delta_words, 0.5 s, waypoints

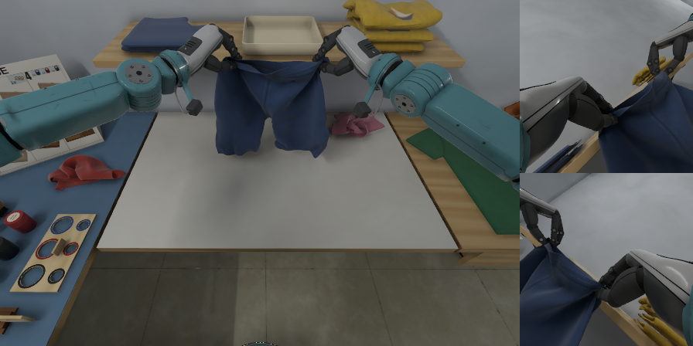R 135 244 544, -48 56 68, -32 -83 46, 0, tips 15 34 123, 22 47 125, 5 46 124. L -56 243 545, 52 56 64, -36 83 -43, 0, tips 15 -36 125, 21 -50 125, 5 -48 126. Base. Head 0 50. Camera 606, 0 76 65, 100 0 0

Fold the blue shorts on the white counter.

R near 1t502521492i496484492m500495497 L right 0 tipaway 0t503475489i498518492m500509495 B500500500 E500499
